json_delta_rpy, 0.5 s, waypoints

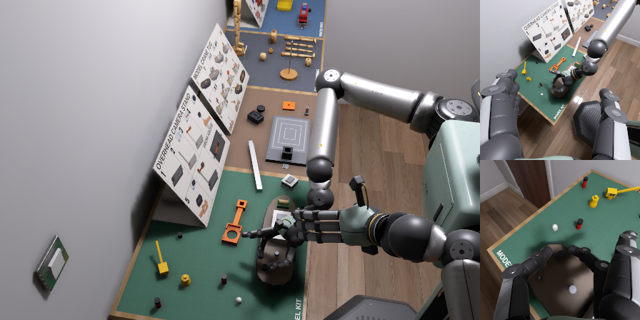R 517 73 108, 53 53 -66, 73 -69 3, 24, tips 0 -22 144, 23 95 135, 0 20 146, -23 96 135. L 390 159 459, 48 -60 -64, -83 -55 -11, 126, tips 0 76 145, 23 -74 147, 0 -74 147, -23 -74 147. Base. Camera 491 733 1188, 11 -69 -72, -98 -17 1

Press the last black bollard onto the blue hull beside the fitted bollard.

{"right": {"position": {"x": -0.2, "y": 0.1, "z": -0.1}, "thumb": {"thumb_x": 0.0, "thumb_y": -0.5, "thumb_z": 0.4}, "index": {"index_x": 0.0, "index_y": 8.3, "index_z": -7.2}, "middle": {"middle_x": 0.0, "middle_y": 0.2, "middle_z": -0.1}, "ring": {"ring_x": 0.0, "ring_y": 5.8, "ring_z": -5.2}}, "left": {"position": {"x": -0.3, "y": -0.1, "z": 0.2}, "grip": 0.58, "thumb": {"thumb_x": 0.0, "thumb_y": -28.6, "thumb_z": 6.3}, "index": {"index_x": 0.0, "index_y": 25.7, "index_z": 4.3}, "middle": {"middle_x": 0.0, "middle_y": 34.3, "middle_z": 5.5}, "ring": {"ring_x": 0.0, "ring_y": 34.3, "ring_z": 5.5}}, "base": {"forward": 0.0, "left": -0.1, "turn_left": 0.0}}
